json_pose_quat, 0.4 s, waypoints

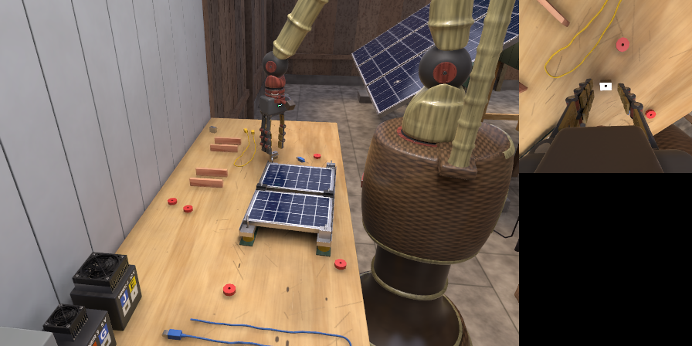R 516 -14 53, 1 0 -100, -52 -86 0, 51. Base. Camera 136 1117 584, 32 -82 -47, -93 -36 -1
{"arm": {"position": [0.516, -0.014, 0.053], "rotation": [0.001, -0.963, 0.268, -0.002], "gripper": 0.051}, "base": [0.000, 0.000, 0.000]}

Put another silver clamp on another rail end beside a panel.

{"arm": {"position": [0.516, -0.014, 0.034], "rotation": [0.000, -0.963, 0.268, -0.002], "gripper": 0.014}}
